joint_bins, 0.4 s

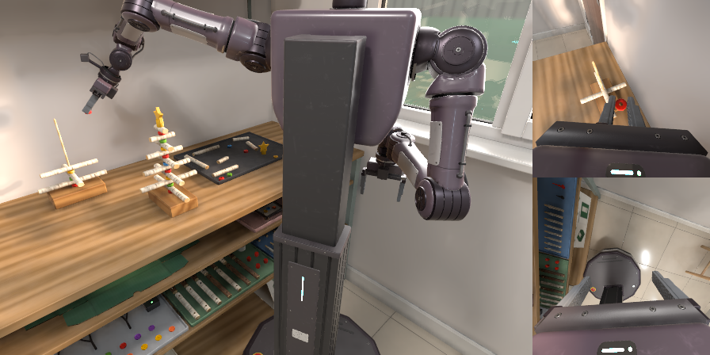R joints -21 8 -22 117 -8 -95 31, 307 -105 22, 0 0 -100, 0 -100 0, 110. L joints 51 124 -84 74 -66 -15 -3, -7 851 296, -43 51 -74, 77 64 0, 21. Torso joints 805. Base. Camera -751 -184 611, 80 39 -47, 43 -90 -1

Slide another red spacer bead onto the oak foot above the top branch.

128 128 128 128 128 128 128 255 132 151 107 123 148 144 107 0 128 128 128 128
